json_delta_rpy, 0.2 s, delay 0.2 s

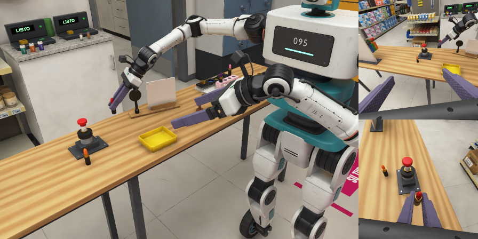R 562 -569 947, 63 -22 -75, -32 -95 0, 19. L 573 -57 1130, 32 -80 -50, -93 -37 0, 128. Base. Camera 1038 489 1531, -53 -68 -51, -77 64 -4

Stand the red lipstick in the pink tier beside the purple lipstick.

{"right": {"position": {"x": -0.1, "y": -0.2, "z": 13.5}, "grip": 0.11}}
